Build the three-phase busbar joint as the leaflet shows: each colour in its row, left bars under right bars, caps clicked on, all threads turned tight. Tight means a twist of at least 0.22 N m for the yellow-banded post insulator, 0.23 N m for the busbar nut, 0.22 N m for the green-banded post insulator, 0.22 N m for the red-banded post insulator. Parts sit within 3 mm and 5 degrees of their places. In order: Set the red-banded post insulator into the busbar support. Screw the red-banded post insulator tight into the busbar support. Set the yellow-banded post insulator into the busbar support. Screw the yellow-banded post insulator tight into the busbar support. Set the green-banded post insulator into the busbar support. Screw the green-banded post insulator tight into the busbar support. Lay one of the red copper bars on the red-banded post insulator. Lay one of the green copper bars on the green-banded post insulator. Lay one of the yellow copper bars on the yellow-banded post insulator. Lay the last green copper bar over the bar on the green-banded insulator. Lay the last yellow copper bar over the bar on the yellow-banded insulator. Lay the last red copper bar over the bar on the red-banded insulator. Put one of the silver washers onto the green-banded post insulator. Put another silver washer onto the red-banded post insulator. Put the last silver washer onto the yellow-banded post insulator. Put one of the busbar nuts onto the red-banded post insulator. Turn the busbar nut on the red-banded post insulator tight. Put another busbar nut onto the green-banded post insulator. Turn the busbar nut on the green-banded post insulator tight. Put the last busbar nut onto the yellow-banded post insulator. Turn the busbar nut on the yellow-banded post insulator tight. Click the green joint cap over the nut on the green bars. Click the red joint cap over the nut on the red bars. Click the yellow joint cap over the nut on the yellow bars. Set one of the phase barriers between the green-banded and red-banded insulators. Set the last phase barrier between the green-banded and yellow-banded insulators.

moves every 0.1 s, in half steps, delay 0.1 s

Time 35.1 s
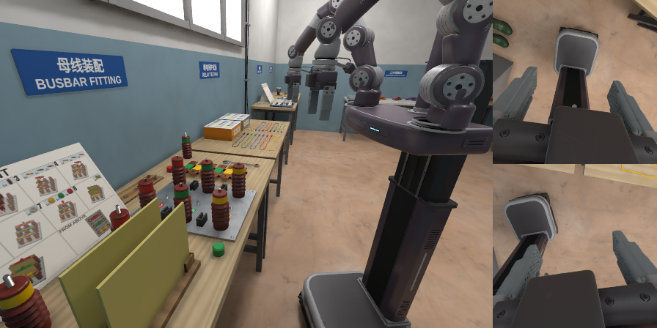C523 R561537563501600500492500600094e596436524 L555532428501600499492501600094e606433411

R502458497e500458500 L502458497e500458500
R502456497e500458500 L502458497e500458500
R502456497e500458500 L502456497e500458500
R501456498e500458500 L501456498e500458500
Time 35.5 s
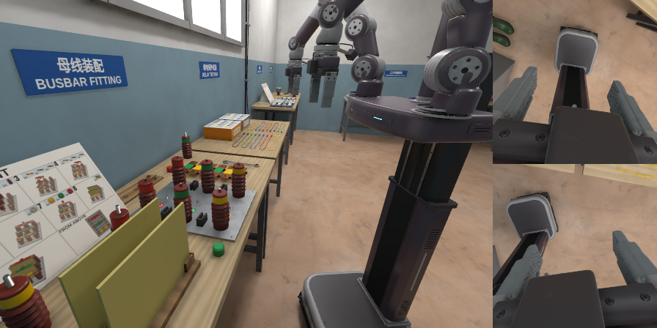C523 R561528563501600500492500600094e596427524 L555523428501600499492501600094e606424411

R503458500e499460502 L503460500e499460502
R504462498e499460502 L504462498e497460500
R502468497e496462505 L502468497e494460501
R502478497e495474504 L502480497e493472503
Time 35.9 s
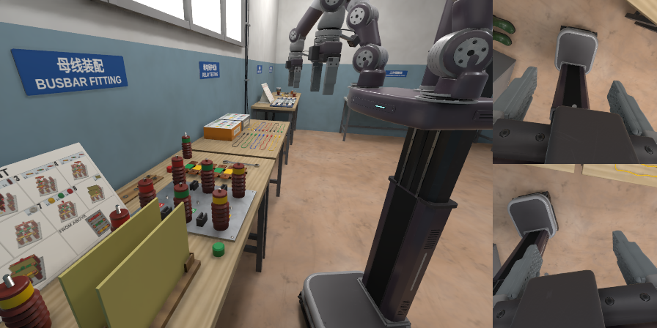C523 R561520563501600500492500600094e596418524 L555515428501600499492501600094e606415411

hold
hold
hold
hold
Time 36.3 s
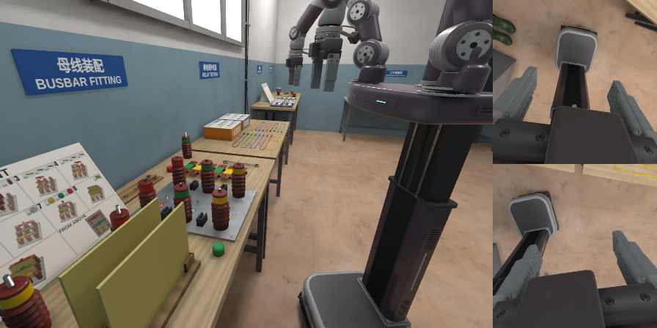C523 R561518563501600500492500600094e595415525 L555513428501600499492501600094e605411411

hold
B502502497
B506508490
B512516480
B518523470
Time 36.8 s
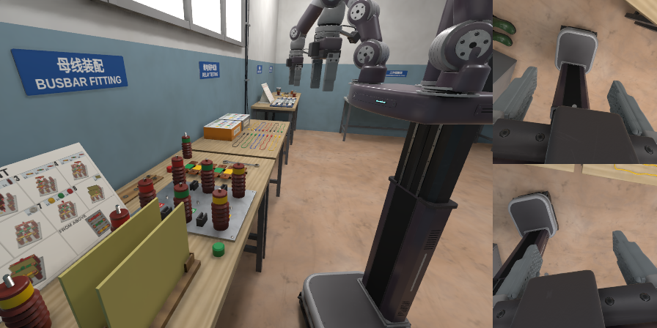C523 R562518563501600500492500600094e595415524 L555513429501600499492501600094e604411410

B523530461
B528536454
B533541447
B537545441
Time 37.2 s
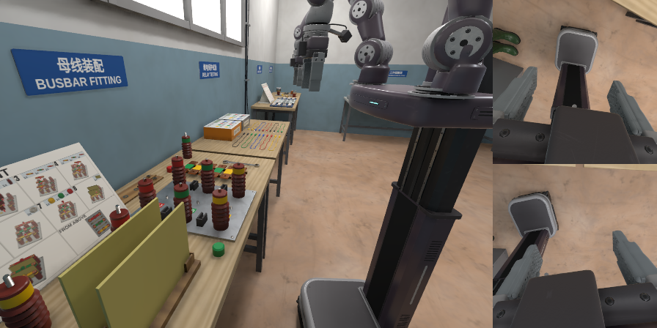C523 R565518559501600500502500600094e595415515 L545513425500600499502501600094e591411401

B540548436
B543551432
B544553430
B545554428
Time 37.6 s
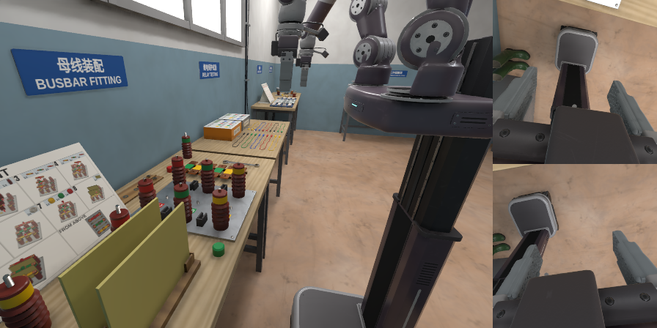C523 R571518549501600500523500597094e592415502 L524513422500600499523501597094e566411391

B545553429
B544552431
B541549435
B537546439
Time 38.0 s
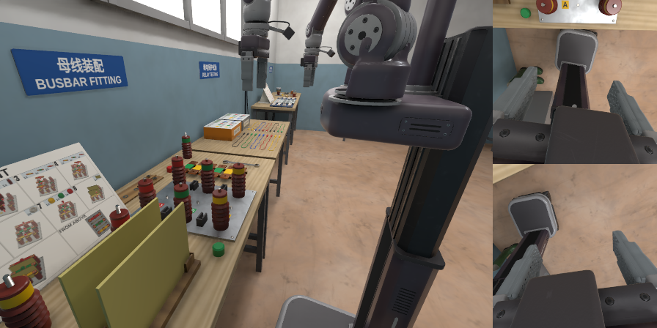C523 R574518537501600500543500590094e585415487 L501513423500600499543501590094e536411384

B534542445
B530537451
B525531459
B520525467
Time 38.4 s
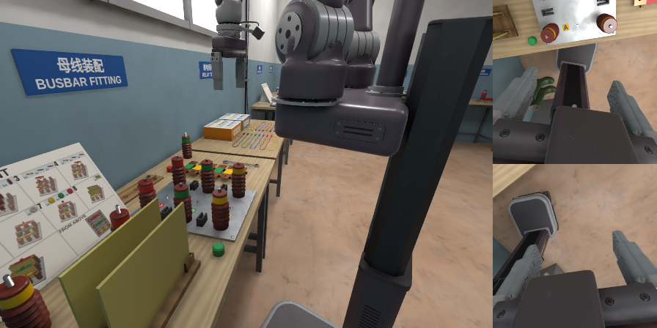C523 R575518528501600499557500582094e578415477 L484513428500600499558500582094e513411383

B514518477
B508511486
hold
hold
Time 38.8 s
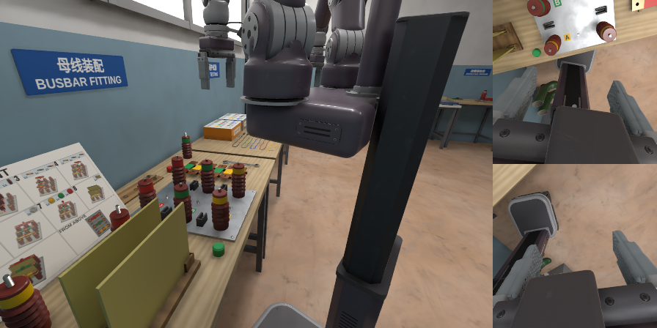C523 R575518524501600499563500577094e574415472 L477513431500600499563500577094e502411384

hold
hold
hold
hold
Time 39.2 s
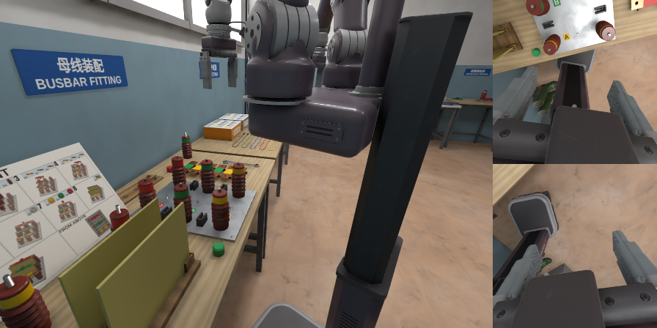C523 R577518524501600499564500577094e574415472 L478513432500600499564501577094e502411384

hold
hold
hold
hold
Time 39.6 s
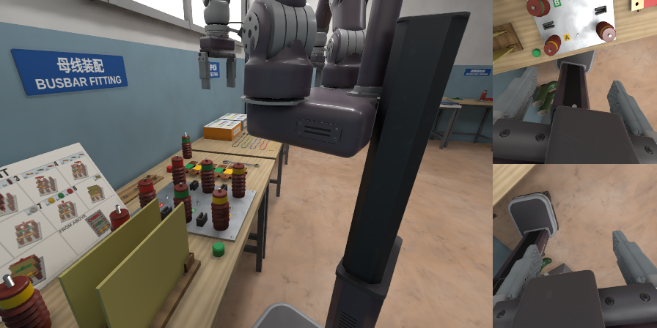C523 R576518524501600499564500577094e574415472 L477513432500600499564501577094e502411384

L488512486
L470528473500496500500
L450550457500486500500
L434566445500476500495
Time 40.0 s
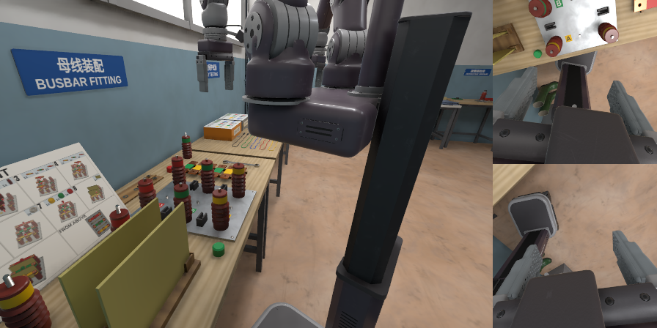C523 R576518524501600499564500577094e574415472 L475516429500600499563501578094e500412385

L422576437502462501500
L419580434500452503493
L419582432499446502500
L419580432499446502493
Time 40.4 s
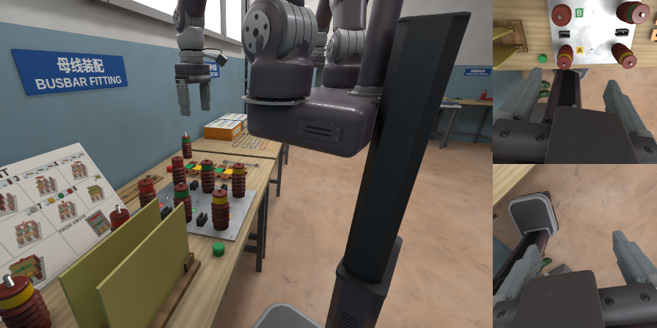C523 R576518524501600499564500577094e574415472 L459532417501600500541500591082e487418388

L419580432499444504500
L419582432499444504493
L419582432500446503500
L417582430500446503500
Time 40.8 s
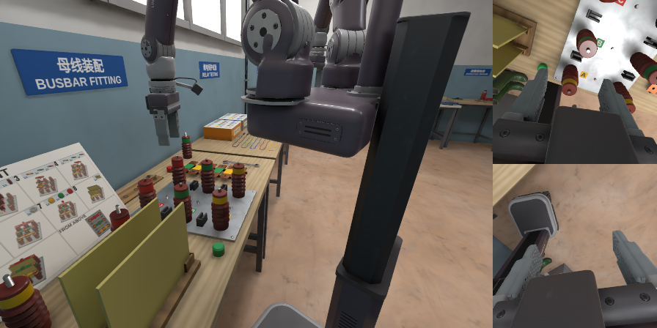C523 R576518524501600499564500577094e574415472 L442550403501600500501500600068e468430388

L419582432499446502500
L420580433498446503500
L422578434499456504500
L430570440500470503497
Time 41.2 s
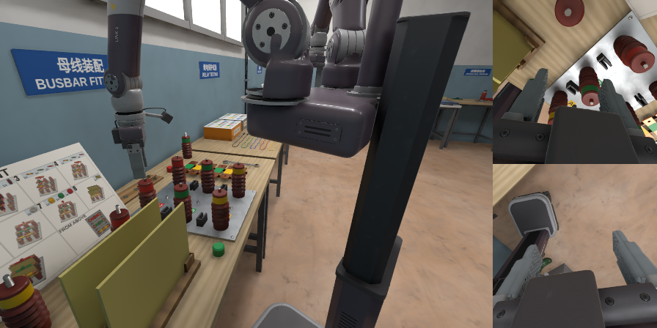C523 R576518524501600499564500577094e574415472 L425568389502600500462501592068e451446381

L447552454499484502497
L465534470
L483516486499498504500
hold
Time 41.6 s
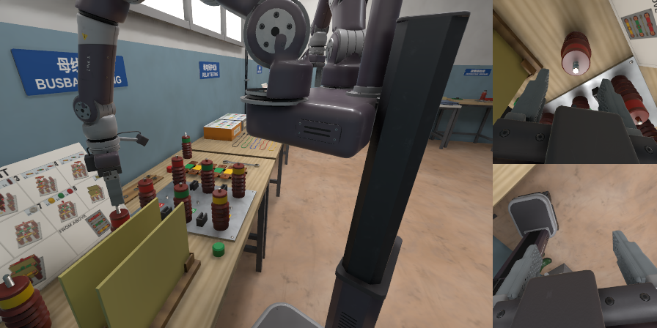C523 R576518523501600499564500577094e574415472 L414580379502600500449501586065e442460375

L501498498
L501498498500500500500
hold
hold
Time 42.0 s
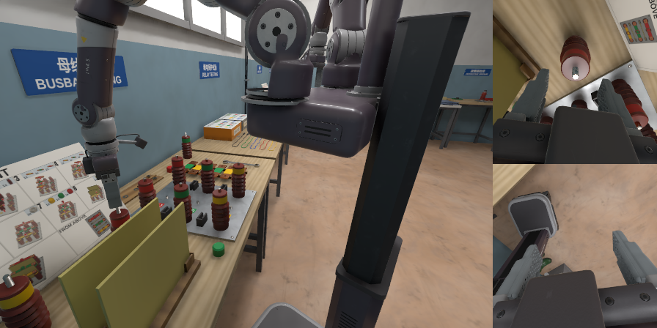C523 R576518524501600499564500577094e574415472 L413581378500600500449500586065e442460374

hold
hold
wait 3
L502496497
hold
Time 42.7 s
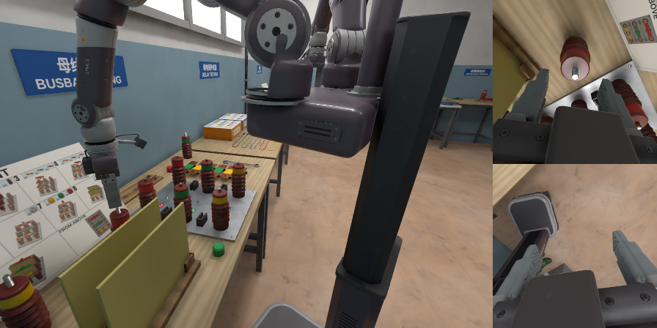C523 R576518524501600499564500577094e574415472 L412581378500600500449500586065e442460374

L503498500
hold
hold
L503520500
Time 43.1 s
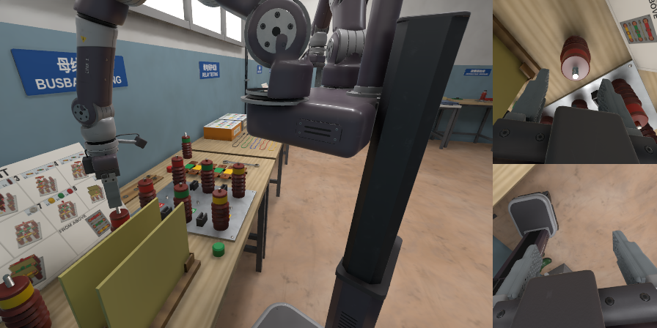C523 R576518524501600499564500577094e574415472 L413581378500600500449500586065e442460374

L502542501
L502554501
L502556501500502500500
L503552500
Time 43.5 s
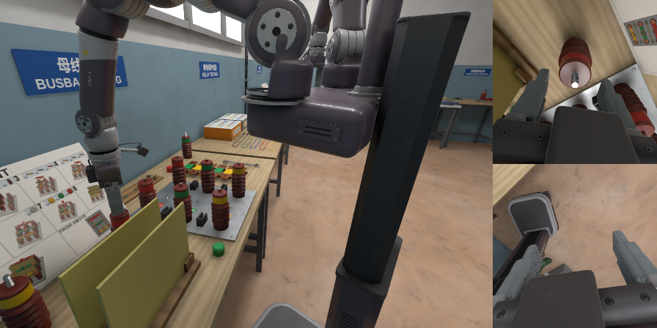C523 R576518524501600499564500577094e574415472 L413587379501600500449501586065e440467375

L501540498
L501520498
L501504498
hold
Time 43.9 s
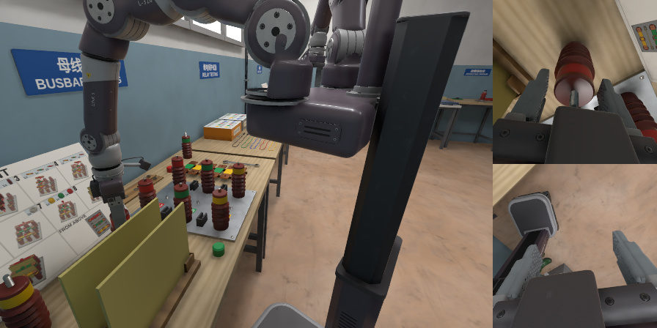C523 R576518524501600499564500577094e574415472 L413597379501600500449501586065e439475375

L501498498500500500477
hold
hold
hold
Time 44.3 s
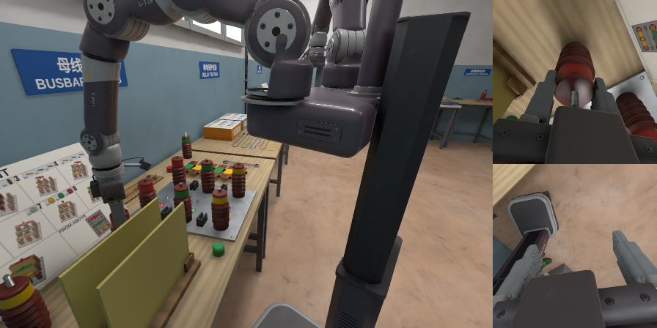C523 R576518524501600499564500577094e574415472 L413597379501600500449501586046e439475375

L501500498500500500493
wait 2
L501476498500498500504
L502450501
L501412506502490501500
L505382511500478500500
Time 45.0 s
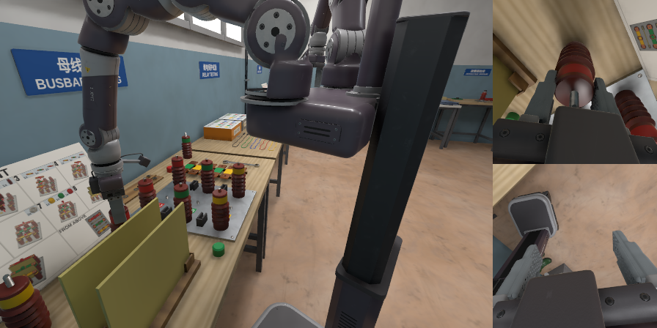C523 R575518524501600499564500577094e574415472 L413593379501600499449501586046e439471375

L504366525500462500500
L505366541500448500500
L509380563500440500500
L510396586502438501500
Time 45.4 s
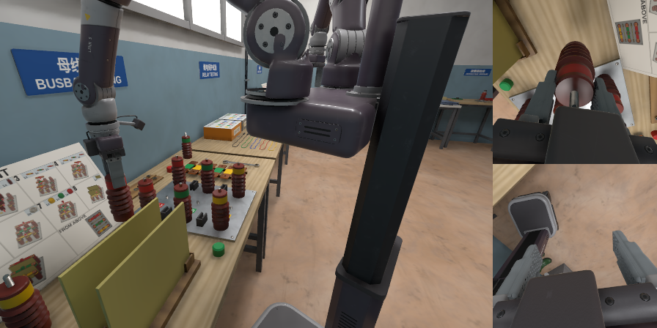C523 R576518523501600499564500577094e574415472 L414567384501600499428501569046e447449377

L512422607502436501500
L513446623502436501500
L516474632502436501500
L516498635502436501500
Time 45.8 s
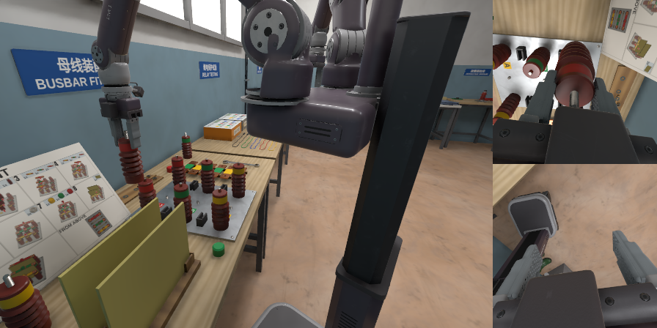C523 R576518524501600499564500577094e574415472 L416551406501600499404501529046e456440388

L515524629502436501500
L514546621502436501500
L512574603502436501500
L510596579503440502500
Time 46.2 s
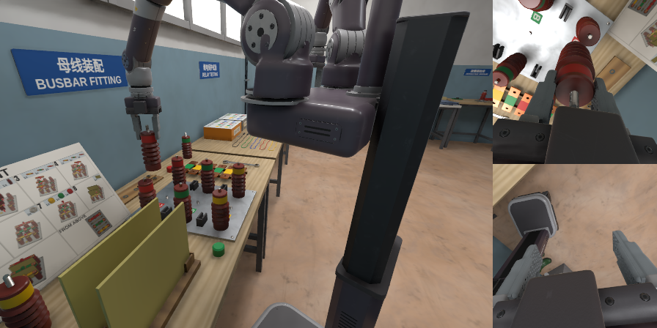C523 R576518524501600499564500577094e574415472 L418556434501600499402500482046e458450404

L507610552503452502500
L505608528503468500500
L503586510503482500500
L502556501502492501500
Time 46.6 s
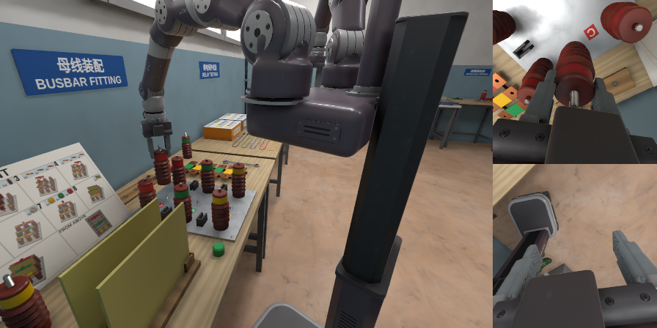C523 R576518524501600499564500577094e574415472 L419579446501600499414500449046e456471414

L501524498
hold
hold
hold
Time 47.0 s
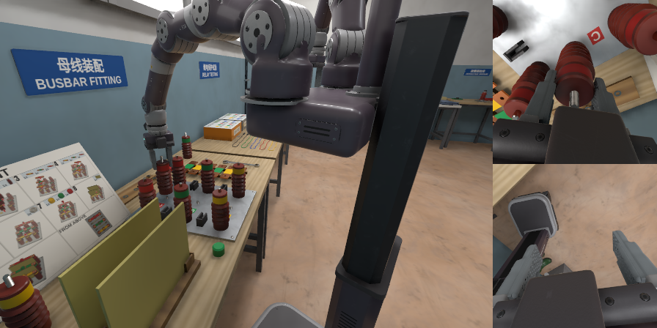C523 R576518524501600499564500577094e574415472 L420587447500600500416500446046e456478415

hold
L500496497
L500502497
L500512497
L500518497498500499500
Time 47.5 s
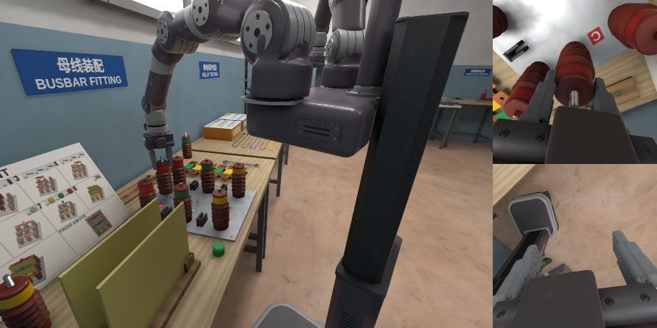C523 R576518524501600499564500577094e574415472 L419588447500600500416500446046e455479415

L500518497
L500514497
L501512496
L500506497
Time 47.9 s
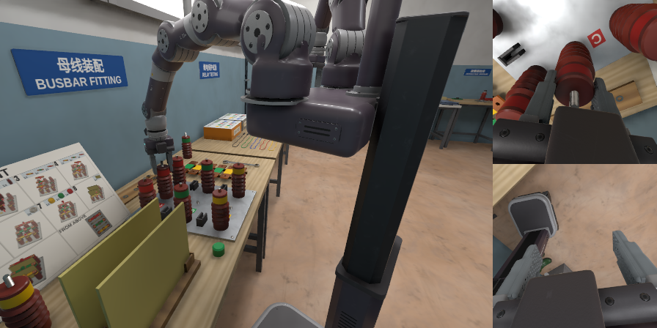C523 R576518524501600499564500577094e574415472 L419592447501600499416500446046e455484415

hold
hold
hold
L500500497500548500500
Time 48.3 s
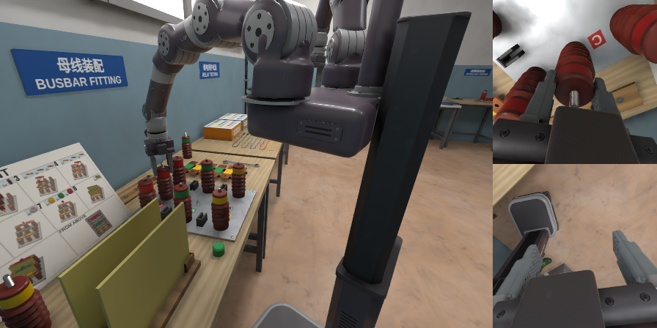C523 R576518524501600499564500577094e574415472 L419593446501600499416500446047e455486415

L500500497500598500500
L500500497500618500500
L500500497500618500500
L500500497500620500500
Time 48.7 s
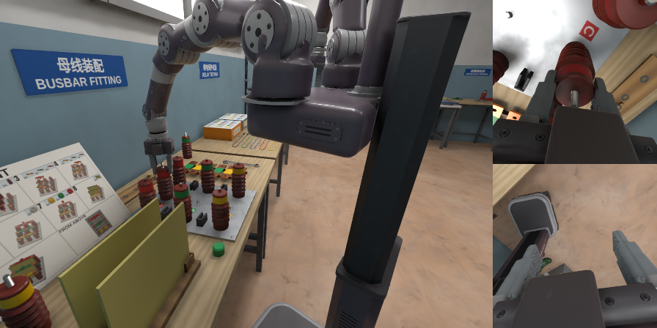C523 R576518524501600499564500577094e574415472 L419593446501600499400501500046e455485415

L500498497500620500500
L500498497500620500500
L500498497500620500500
L500498497500620500500
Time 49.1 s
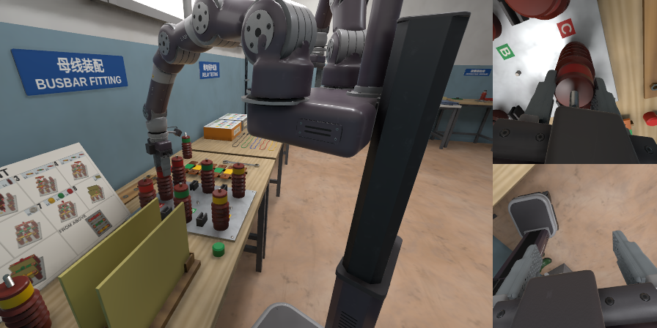C523 R576518524501600499564500577094e574415472 L420593446500600499428501570046e455485415

L500498497500620500500
L500498497500620500500
L500498497500620500500
L498498499500620500500
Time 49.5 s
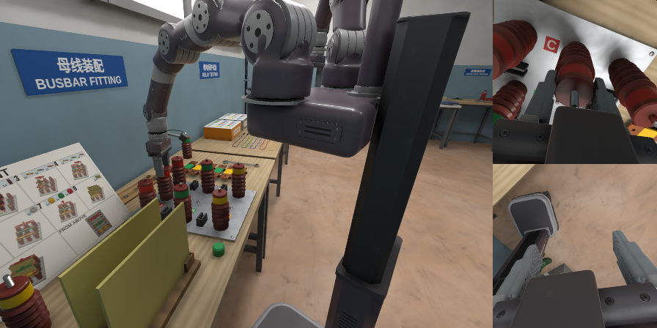C523 R576518524501600499564500577094e574415472 L420593446500600499520501598046e455485415

L498498499500620500500
L498498499500620500500
L498498499500620500500
L498498499500620500500
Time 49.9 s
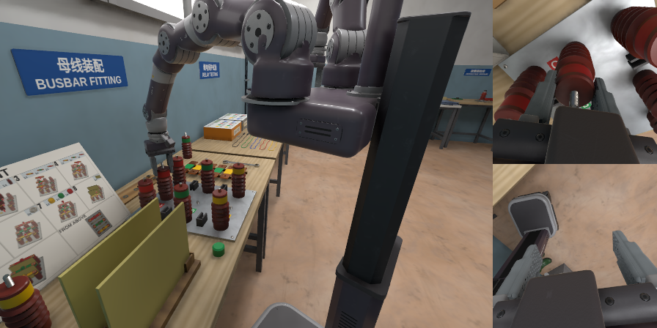C523 R576518524501600499564500577094e574415472 L419594446500600500588500547046e455485415

L498498499500620500500
L498498499500620500500
L498498499500620500500
L498498499500620500500
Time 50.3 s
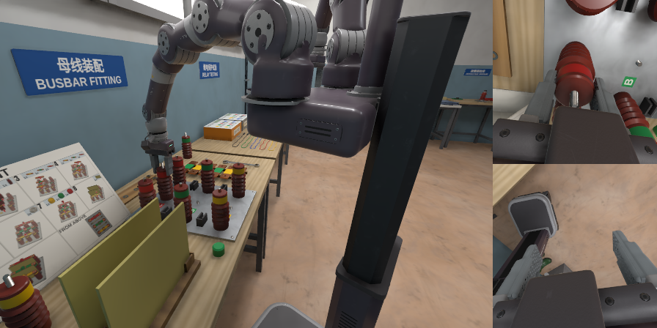C523 R576518524501600499564500577094e574415472 L419594446500600500596500472046e455485415

L498498499500620500500
L498498499500620500500
L498498499500620500500
L498496499500620500500
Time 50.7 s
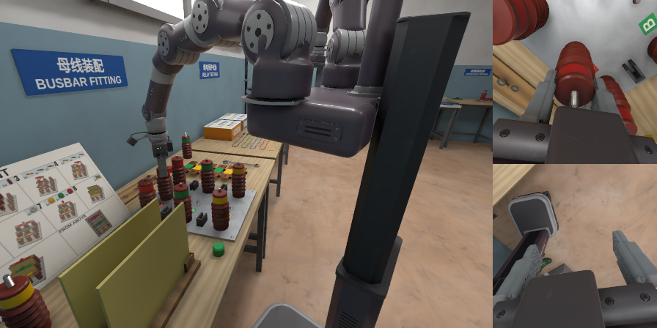C523 R576518524501600499564500577094e574415472 L419594446501600500528499404046e455486415

L498496499500612500500
L498496499500572500500
L498496499500526500500
hold
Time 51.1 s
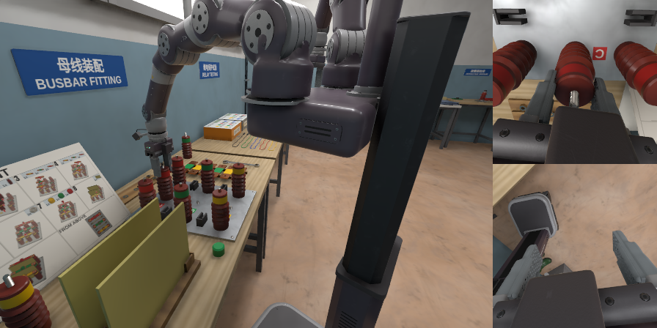C523 R576518524501600499564500577094e574415472 L419594446501600499459500409046e455486415

hold
L498500499500502500510
hold
L500500497500500500500
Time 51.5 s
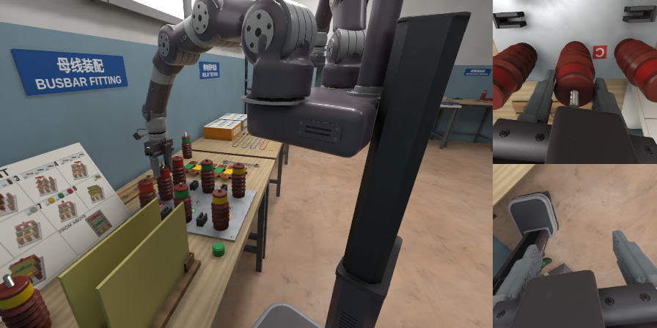C523 R576518524501600499564500577094e574415472 L419594447501600499454500411056e455486415

hold
L502498497500474500500
L502498497500426500500
L502498497500394500500
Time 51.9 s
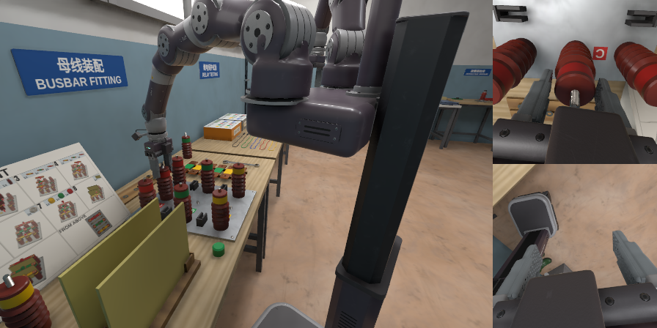C523 R576518524501600499564500577094e574415472 L419594447501600499468500405056e455486415

L501498496500382500500
L501498496500382500500
L501498496500382500500
L501498498500382500500
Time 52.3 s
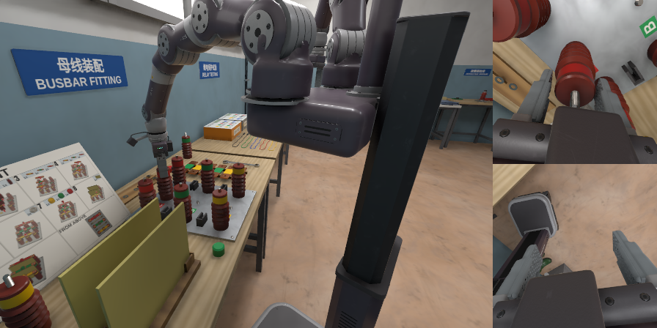C523 R576518524501600499564500577094e574415472 L419594446501600500542499409056e455486415

L501498498500380500500
L501498498500382500500
L500498497500382500500
L500498497500382500500
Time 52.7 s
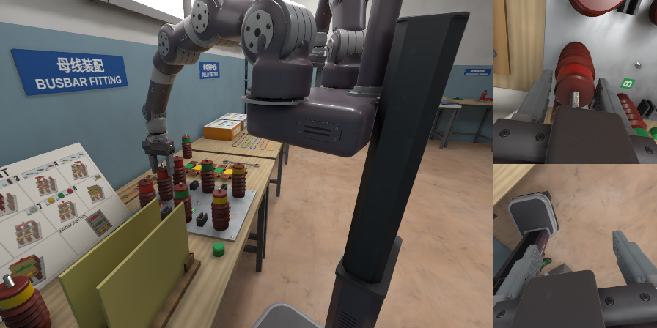C523 R576518524501600499564500577094e574415472 L419594446500600500599500486056e455486415

L500498497500382500500
L501498498500382500500
L501498498500380500500
L502498497500382500500
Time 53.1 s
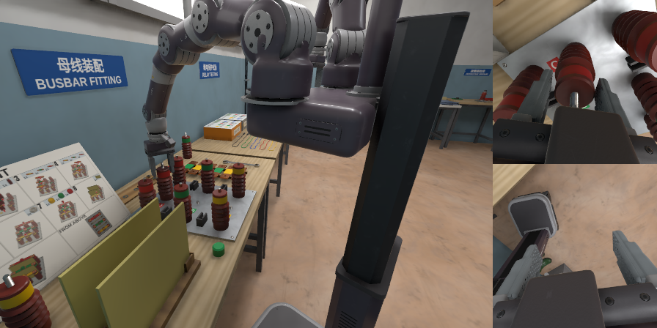C523 R576518524501600499564500577094e574415472 L419594447500600499574501568056e455486415

L501498496500382500500
L500498497501382498500
L500498497500382500500
L502498497500380500500e498498503
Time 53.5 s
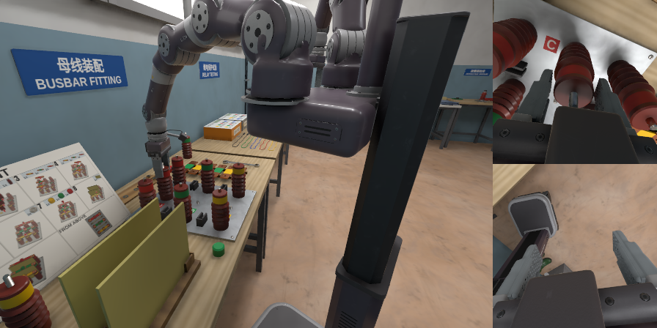C523 R576518524501600499564500577094e574415472 L419594446501600499494501600056e455486415

L502498497502382501500
L501500498502382501500
L500498497500382500500
L500498497500382500500
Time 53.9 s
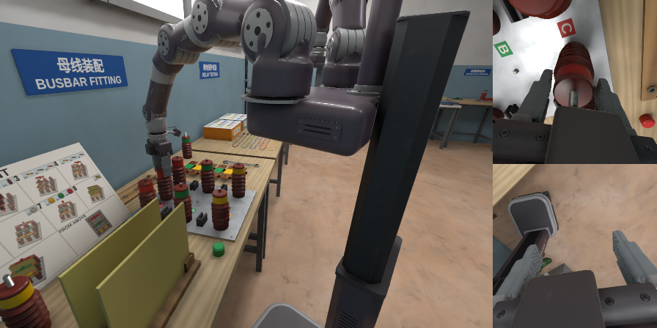C523 R576518524501600499564500577094e574415472 L419594447500600499419501558056e455485415

L500498497500382500500
L502498497500382500500
L501498498502382501500
L501498498502408501485
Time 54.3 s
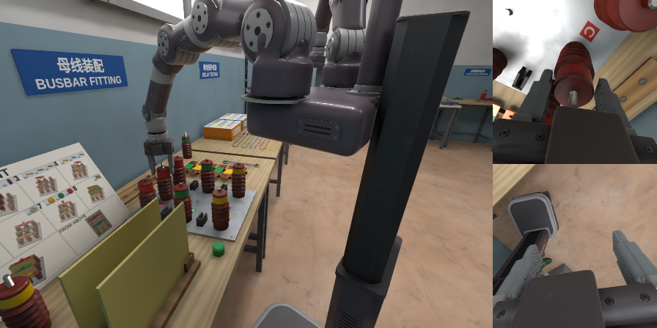C523 R576518524501600499564500577094e574415472 L419594446501600499403500474056e455486415

L500498497500454500500
hold
hold
L500498497500528500500
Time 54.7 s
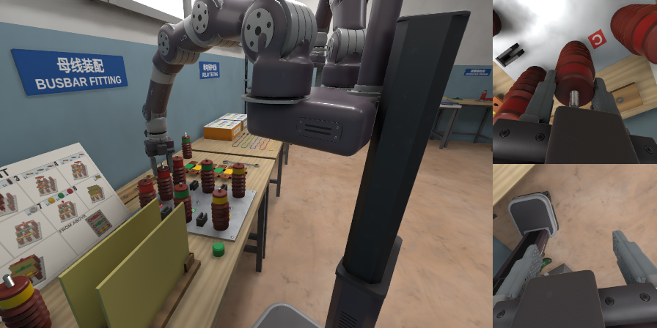C523 R576518524501600499564500577094e574415472 L419594447500600500416500446046e455485415

L500498497500574500493
L500498497500608500504
L500498497500618500500
L500498497500620500500
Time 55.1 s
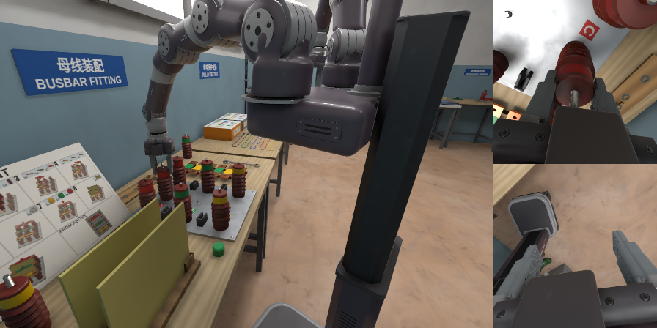C523 R576518524501600499564500577094e574415472 L419594447501600499400501500046e455485415

L498498496500620500500
L498498496500620500500
L498498496500620500500
L498498496500618500500
